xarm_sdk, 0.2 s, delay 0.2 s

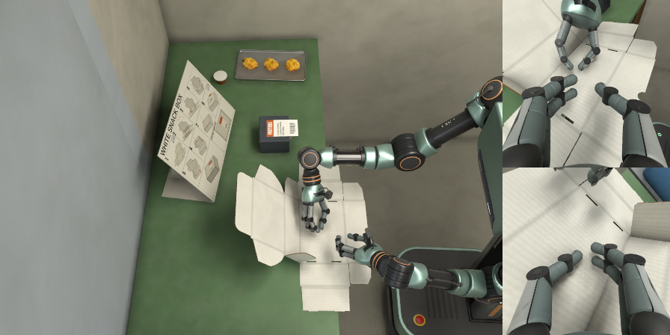R 576 -4 803, -16 70 -69, 70 58 42, 12, tips 0 -14 144, 12 15 146, -12 15 147. L 490 61 848, 55 -66 -51, -82 -53 -20, 25, tips 0 22 145, 12 -21 147, -12 -21 147. Base. Camera 653 797 2368, 9 -55 -83, -100 -7 -6
right.set_servo_cartesian([575.6, -4.0, 802.8, 148.5, -35.8, 149.3])
right.set_gripper_position(80)
right.move_thumb(0.0, -14.0, 144.0)
right.move_index(11.5, 14.6, 146.2)
right.move_middle(-11.5, 15.1, 146.9)
left.set_servo_cartesian([490.2, 61.5, 848.4, -158.4, -56.8, -75.6])
left.set_gripper_position(171)
left.move_thumb(0.0, 21.6, 145.5)
left.move_index(11.5, -20.8, 146.6)
left.move_middle(-11.5, -20.9, 146.7)
base.move(0.0, 0.0, 0.0)

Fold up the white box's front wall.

right.set_servo_cartesian([572.4, -5.1, 788.1, 149.3, -35.9, 148.4])
right.set_gripper_position(254)
right.move_thumb(0.0, -39.9, 150.5)
right.move_index(11.5, 14.9, 146.3)
right.move_middle(-11.5, 15.0, 146.9)
left.set_servo_cartesian([404.0, 71.1, 816.6, -147.8, -64.1, -79.9])
left.move_thumb(0.0, 21.8, 145.5)
left.move_index(11.5, -20.7, 146.7)
left.move_middle(-11.5, -20.3, 146.9)
base.move(0.0, -0.1, 0.0)
